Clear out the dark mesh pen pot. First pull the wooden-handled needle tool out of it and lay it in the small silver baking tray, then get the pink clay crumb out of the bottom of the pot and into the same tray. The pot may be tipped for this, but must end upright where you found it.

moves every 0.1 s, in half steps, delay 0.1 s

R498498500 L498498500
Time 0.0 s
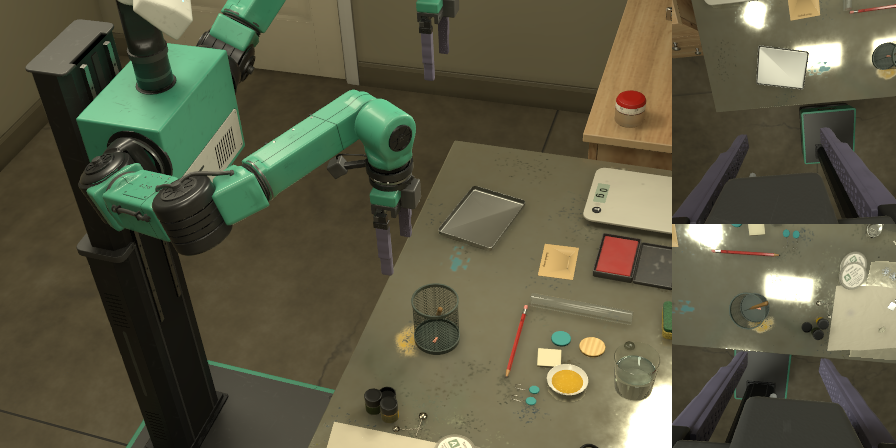C540 R498774546500600500463500407080e428725522 L523754649500600500463500407080e463706692

R494498490
R487500475
R478500455
R471498435
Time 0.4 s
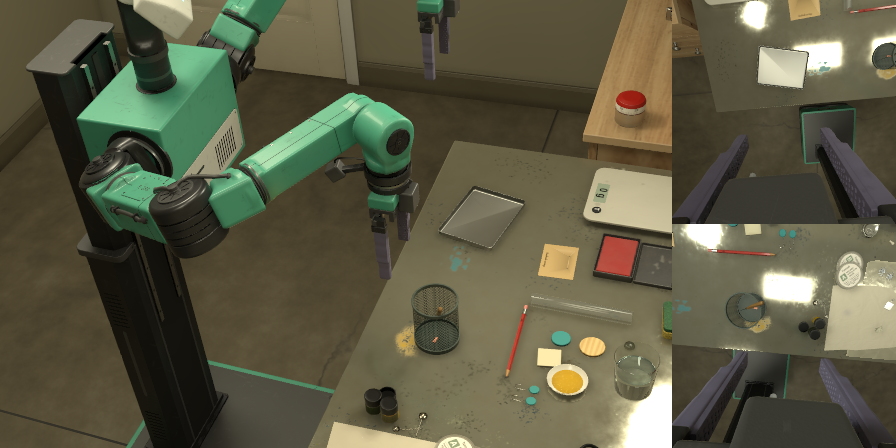C540 R496774542500600500463500407080e425726520 L524754649500600500463500407080e463706691

R466498424
R466498418
R468500425
R473500437e469504483
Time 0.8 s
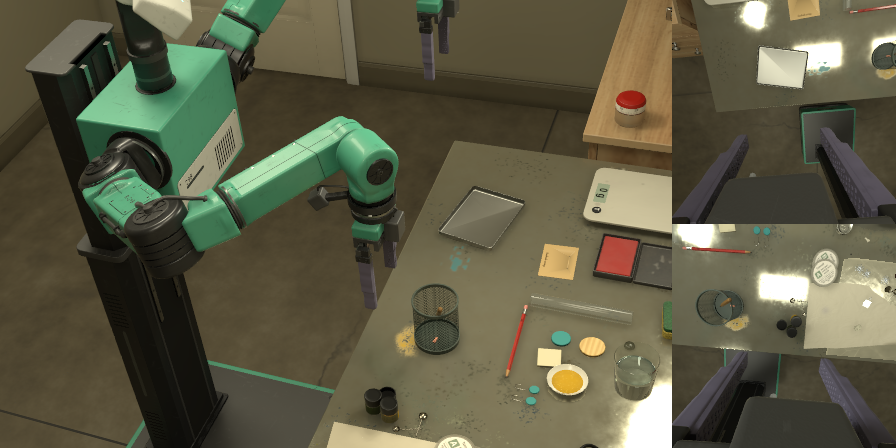C540 R490774525500600500463500407080e417728513 L523754648500600500463500407080e463706691

R478498453e480498491
R484496469
R491498482
R496498492
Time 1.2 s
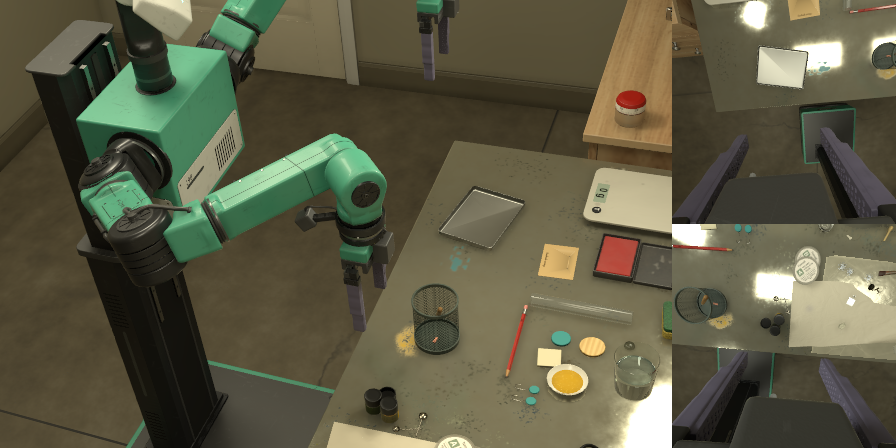C540 R487774518500600500463500407080e413728512 L523754648500600500463500407080e463707691

hold
hold
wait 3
R496498502
hold
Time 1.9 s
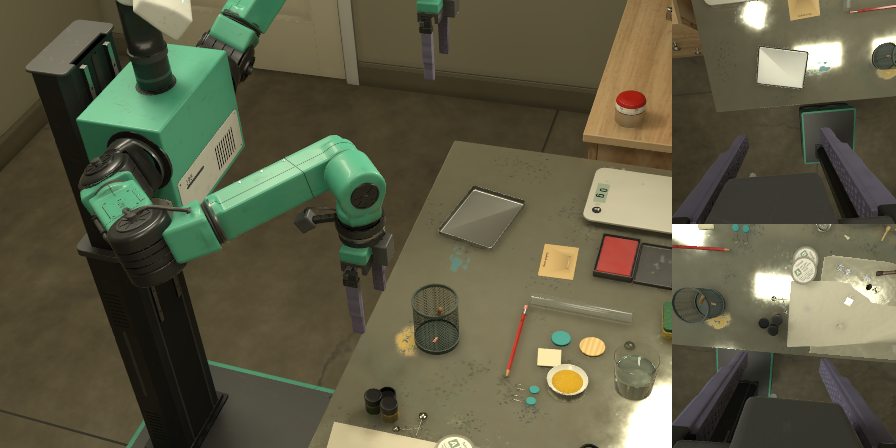C540 R486774517500600500463500407080e413728512 L523754648500600500463500407080e463707691

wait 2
L496498502
R498498500 L498500508500498498500
L501500520498494498500
L504500532496490496500e491502516
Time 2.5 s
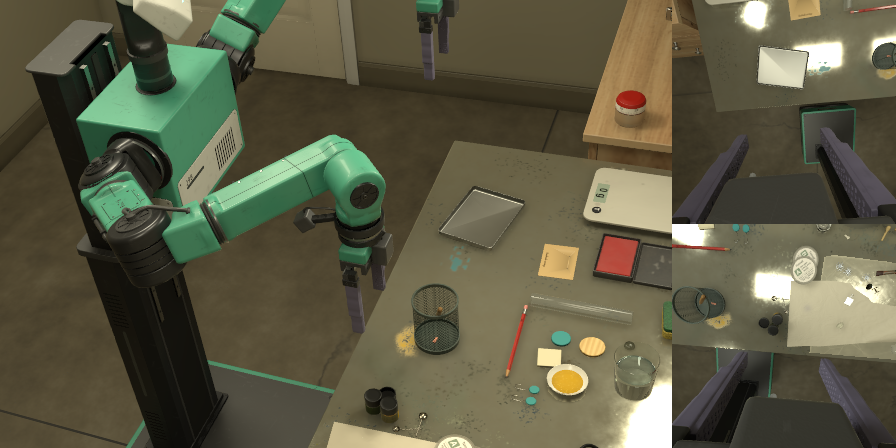C540 R486774517500600500463500407080e413728512 L523754650501600500464500407080e463707693

L506502544496486496500e483504523
L505506552494482494500e481510529
L505512558492480494500e478520537
L503518562490478494500e476524539
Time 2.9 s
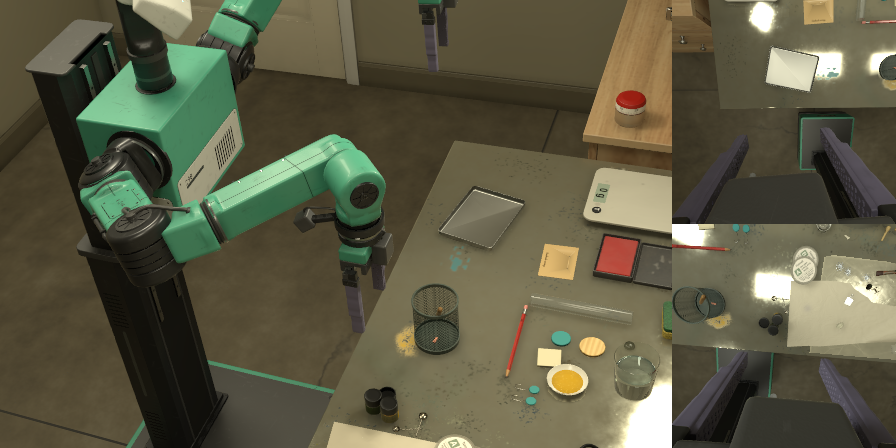C540 R486774517500600500463500407080e413728512 L525755659504600495475496403080e458710700

L501526562486476497500e474530541
L499538556484478499500e474540543
L496550546482480499500e478550543
L495560526478482501500e482556539
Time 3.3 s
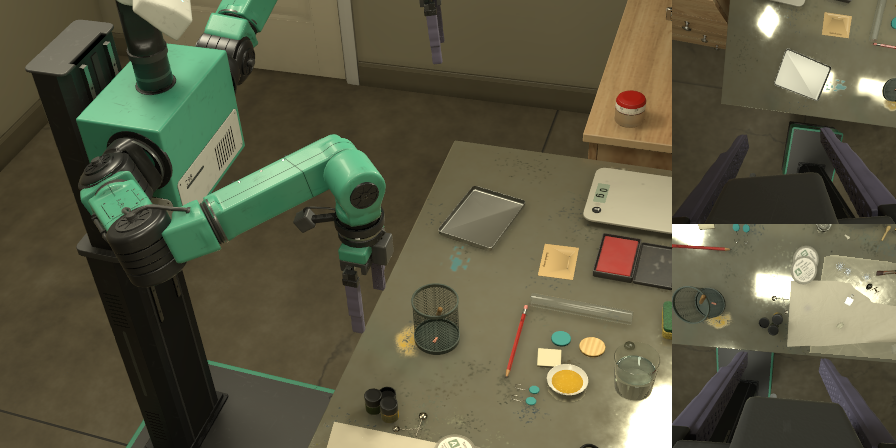C540 R486773517500600500463500407080e413728512 L526762671508599485491486401080e452719710

L494566504476486501500
L493572478474492503500
L496576450472500503500e511578515
L502574424470510499500e518586509
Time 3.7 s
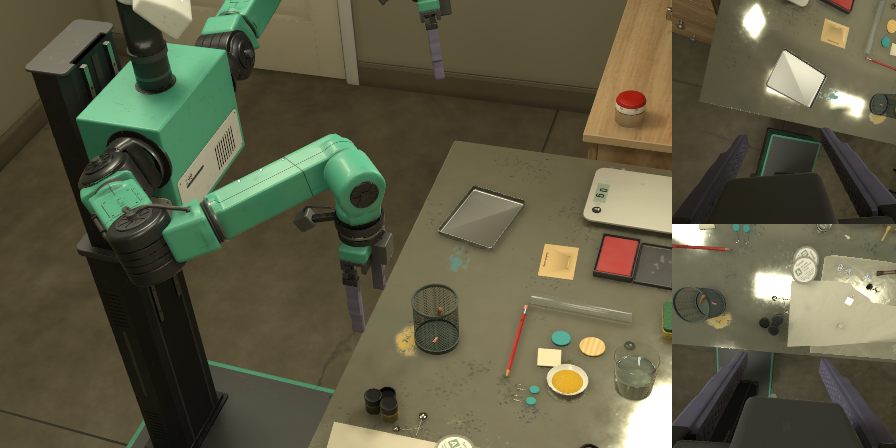C540 R486773518500600500463500407080e413728512 L525775671509595469499469405080e451730715

L511570399468520496500e532590492
L516560377467528490500e547582480
L515552359469534487500e554568465
L508536341473538481500e560556453
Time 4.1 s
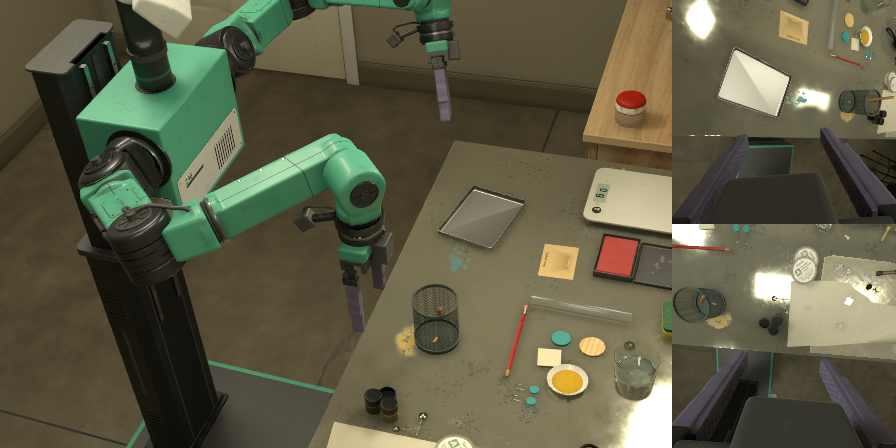C540 R486774518500600500463500407080e413728512 L528791647504583445483446417080e460751711

L498524330477542479500e563542443
L484514329483546475500e565526435
R496498500 L476504333489546471500e563512429
L466500341492546468500e560492425
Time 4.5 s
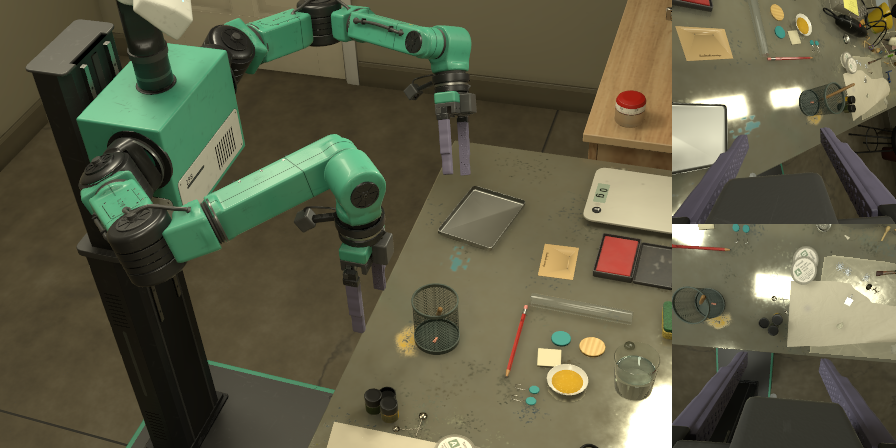C540 R486774517500600500463500407080e413728512 L527796612496574433450441437080e474757698

L461498356496546466500e554480423
L460498376500546464500e546474424
L461500394504542464500e537464430
L466502414506538464500e529460435
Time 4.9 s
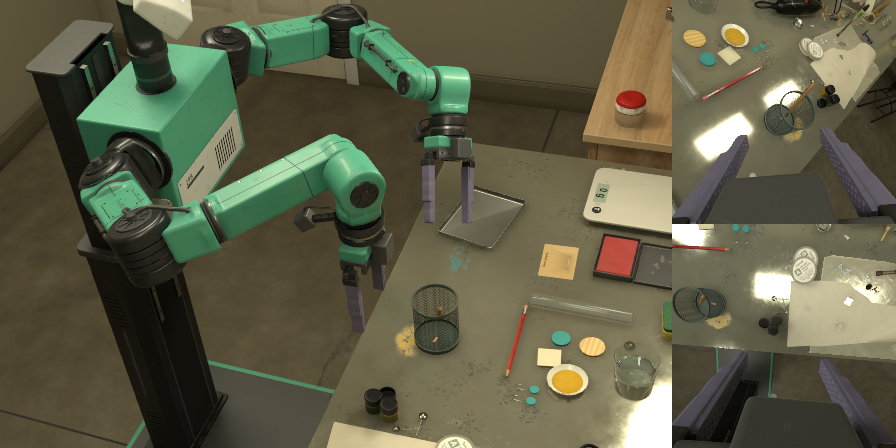C540 R486773517500600500463500407080e413728512 L519796582492575435419457460080e484751682

L471502431508536464500e523454439
L477502445508532466500e515454443
L486504459509526470500e510462451
L491502470509522474500e504464462
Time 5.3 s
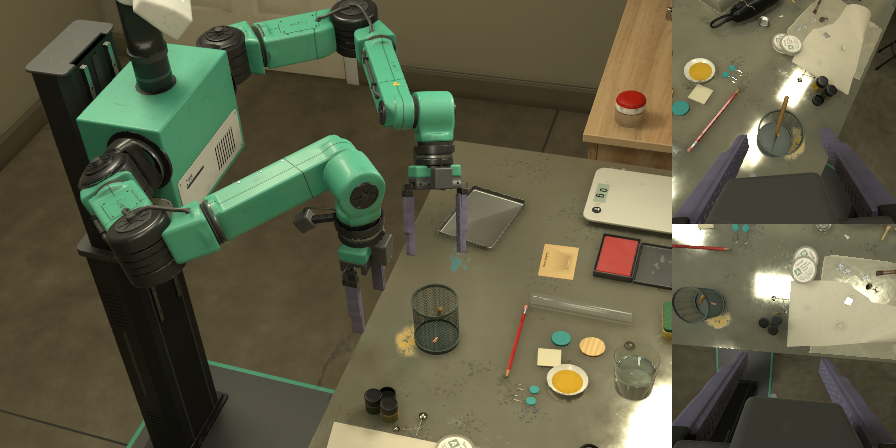C540 R486774517500600500463500407080e413728512 L514798567496581442404482481080e487742670

L495502480507518478500e502466466
L497502488507514482500e501474472
L500500492505510486500e499484482
L500500496502506492500e500492490
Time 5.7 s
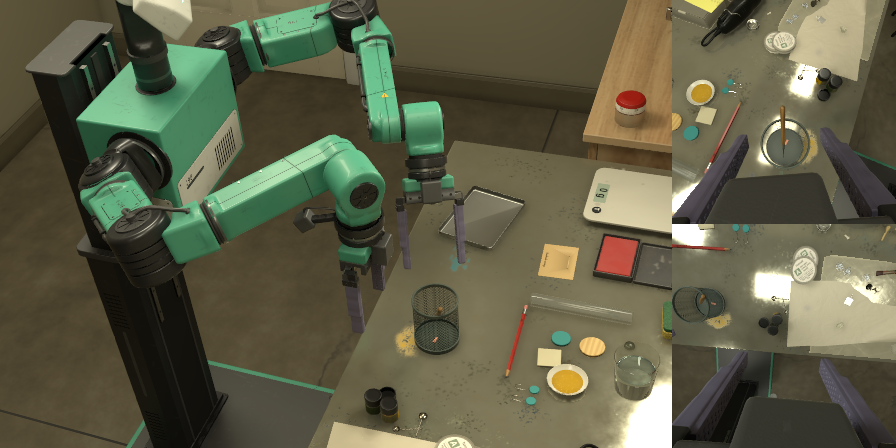C540 R486774517500600500463500407080e413728512 L513798563502585447400497493080e487736665

L498500500
L498498502500500500500
hold
hold
hold
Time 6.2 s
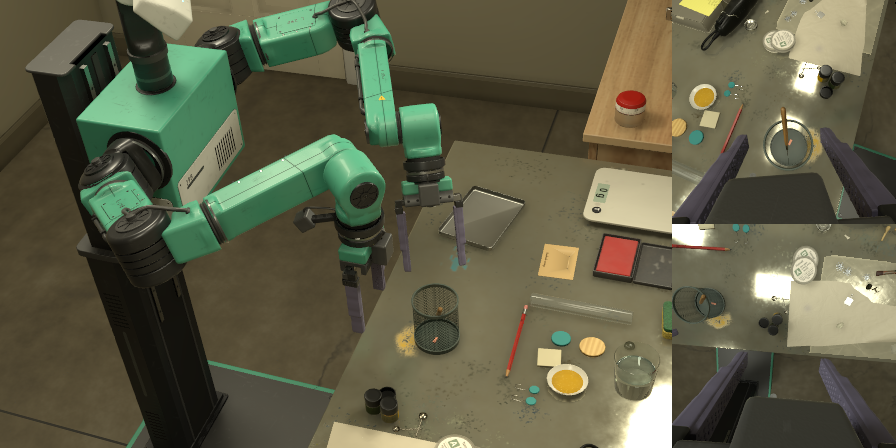C540 R486774517500600500463500407080e413728512 L513799563503585447400500495080e487735664

hold
L496498502
L496496504
hold
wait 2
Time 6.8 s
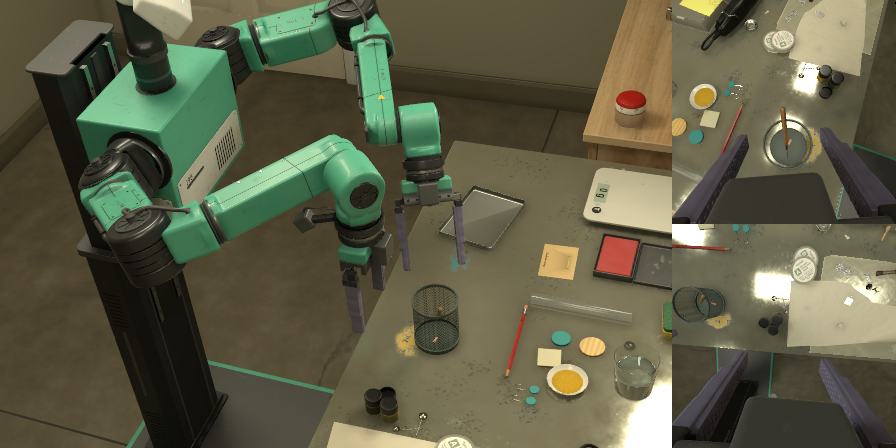C540 R486774517500600500463500407080e413728512 L513798563503585447400500495080e487735665

L498514492500500500487
L499530482500500500466
L499542474
L500550468500502498460
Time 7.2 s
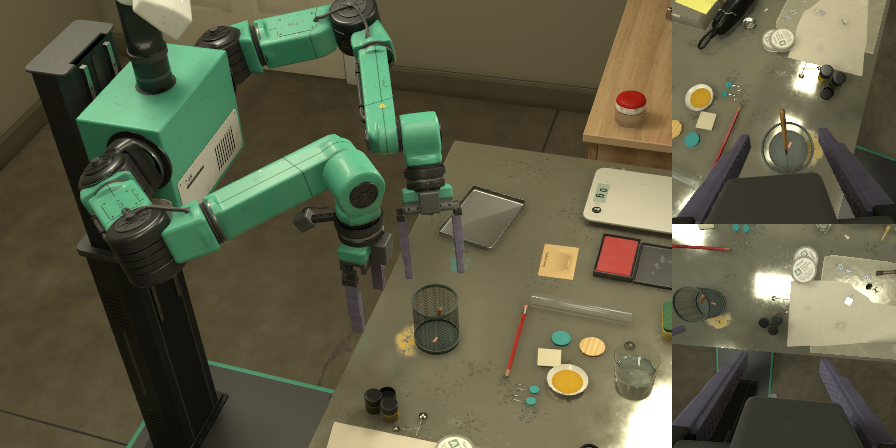C540 R486774517500600500463500407080e413728512 L513804559502585447400499495046e488738661

L500552468500502498482
L501546472500500498491
L499534478
L497522486498500500500
